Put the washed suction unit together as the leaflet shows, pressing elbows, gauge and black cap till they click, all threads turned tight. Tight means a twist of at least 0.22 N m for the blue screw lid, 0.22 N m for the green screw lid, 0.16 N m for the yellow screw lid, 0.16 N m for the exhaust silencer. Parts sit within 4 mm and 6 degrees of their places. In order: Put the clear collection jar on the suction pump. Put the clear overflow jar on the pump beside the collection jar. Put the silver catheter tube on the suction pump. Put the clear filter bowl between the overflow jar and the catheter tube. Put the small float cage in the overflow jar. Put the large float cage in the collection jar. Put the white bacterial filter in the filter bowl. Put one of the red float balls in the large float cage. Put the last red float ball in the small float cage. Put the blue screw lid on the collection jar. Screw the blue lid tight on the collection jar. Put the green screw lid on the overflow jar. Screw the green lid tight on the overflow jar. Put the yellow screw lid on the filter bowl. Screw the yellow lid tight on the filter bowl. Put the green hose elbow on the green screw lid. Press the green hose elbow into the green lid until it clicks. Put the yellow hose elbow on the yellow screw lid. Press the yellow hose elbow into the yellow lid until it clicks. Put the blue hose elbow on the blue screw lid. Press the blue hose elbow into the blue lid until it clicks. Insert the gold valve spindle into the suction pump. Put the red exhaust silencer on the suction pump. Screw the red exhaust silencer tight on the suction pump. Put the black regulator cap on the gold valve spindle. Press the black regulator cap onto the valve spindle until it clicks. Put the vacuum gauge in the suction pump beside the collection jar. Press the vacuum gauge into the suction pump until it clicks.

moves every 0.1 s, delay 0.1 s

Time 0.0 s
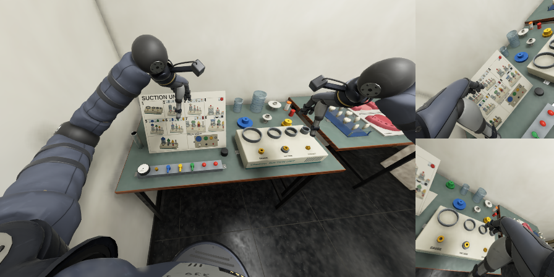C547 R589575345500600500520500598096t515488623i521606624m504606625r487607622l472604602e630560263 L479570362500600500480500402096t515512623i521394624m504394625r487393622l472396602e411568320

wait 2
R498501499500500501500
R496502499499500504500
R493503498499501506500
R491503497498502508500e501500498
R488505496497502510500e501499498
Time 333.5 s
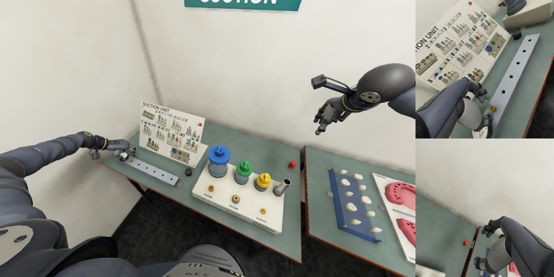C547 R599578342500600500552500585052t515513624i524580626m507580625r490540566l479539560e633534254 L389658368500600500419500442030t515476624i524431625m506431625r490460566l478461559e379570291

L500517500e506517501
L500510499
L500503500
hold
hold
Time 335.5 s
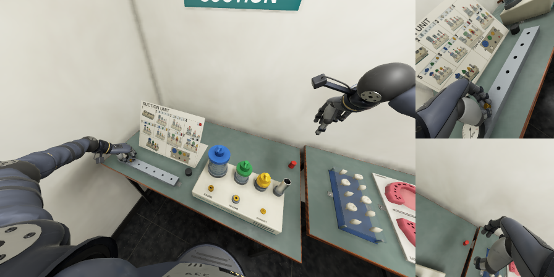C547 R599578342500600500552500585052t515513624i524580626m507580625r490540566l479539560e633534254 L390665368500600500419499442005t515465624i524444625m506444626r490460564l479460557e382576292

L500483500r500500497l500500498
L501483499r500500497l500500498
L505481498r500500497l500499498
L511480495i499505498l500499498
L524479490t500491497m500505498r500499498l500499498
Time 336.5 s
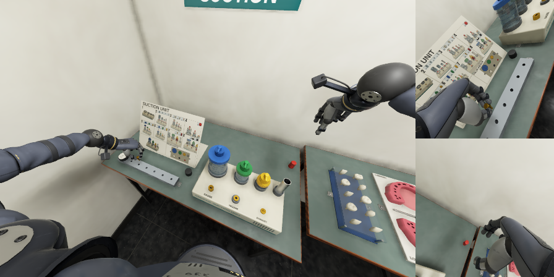C547 R599577342500600500552500585052t515513624i524580626m507580625r490540566l479539560e633534255 L412646359499600500419499442005t515465625i524445625m506444626r490459557l478459552e372561281

L550486480
L550486479e500494502
L551487479
L551487480
L550488479
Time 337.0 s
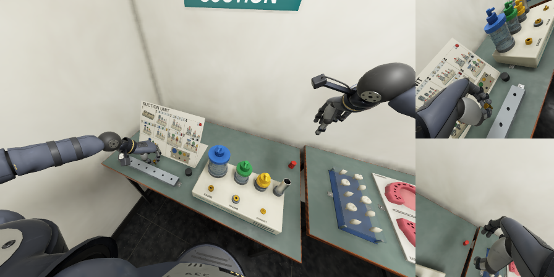C547 R599578342500600500552500585052t515513624i524580626m507580625r490540566l479539560e633534255 L439638347500600500419500442005t515465624i524445625m506444626r490457556l478459551e371558280

L549487480
L550487480
L550487479
L550487479
L549487480e519511528
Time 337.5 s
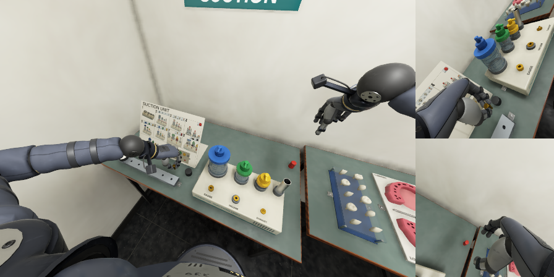C547 R599578342500600500552500585052t515513624i524580626m507580625r490540566l479539560e633534255 L466631336500600500418500442005t515465624i524445625m506444626r490457556l478459551e375562288

L549487480
L550487480
L550487479
L550487479
L550489479e548513535
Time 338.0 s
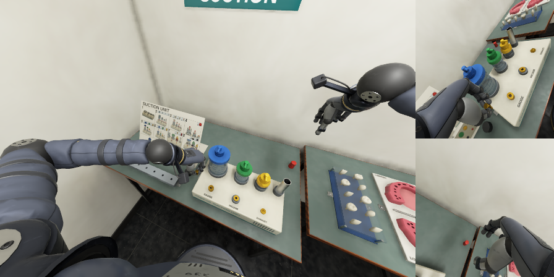C547 R599578342500600500552500585052t515513624i524580626m507580625r490540566l479539560e633534254 L493624325500600500419500442005t515465624i524445625m506444626r490457556l478459551e390570305

L550491480
L548496480
L544501481
L538506484
L533510486
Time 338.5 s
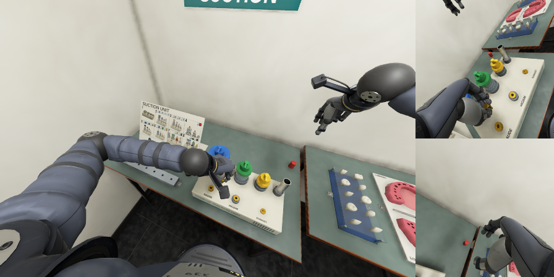C547 R599578342500600500552500585052t515513624i524580626m507580625r490540566l479539560e633534254 L518622314500600500419500442005t515465624i524445625m506444626r490457556l478459551e417578320

L528516488e533513504
L523522490
L518528493
L513531494
L507528496
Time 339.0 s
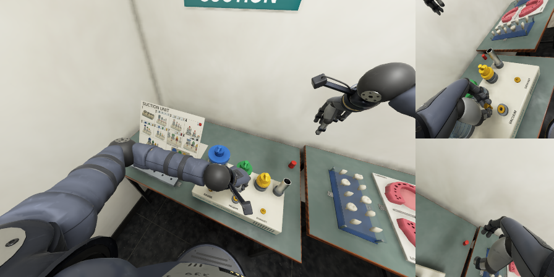C547 R599577342500600500552500585052t515513624i524580626m507580625r490540566l479539560e633534254 L531634309500600500419500442005t515465624i524445625m506444626r490457556l478459551e433587321

L503522498
L500512500
hold
hold
L500500499
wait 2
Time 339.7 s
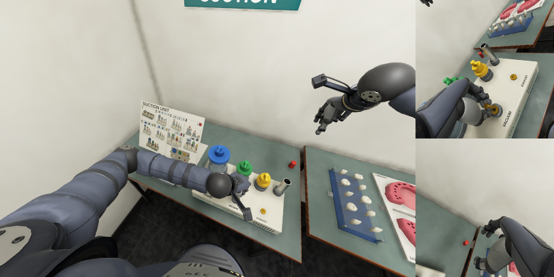C547 R599577342500600500552500585052t515513624i524580626m507580625r490540566l479539560e633534254 L533641308500600500419500442005t515465624i524445625m506444626r490457556l478459551e435592318

hold
L500501501
L501503501
L501505501
L501505500
L500505500
L500505500
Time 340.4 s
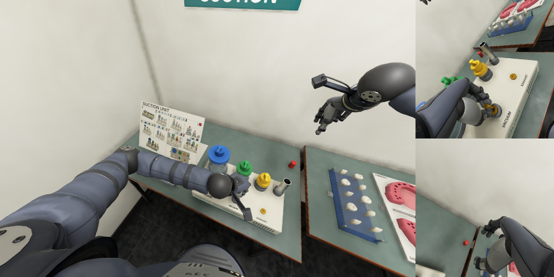C547 R599577342500600500552500585052t515513624i524580626m507580625r490540566l479539560e633534254 L533643308500600500419500442005t515465624i524445625m506444626r490457556l478459551e435593318

L500505500
L500505500t502491498m500506498
L499505500e500499500
L499505500
L500505500
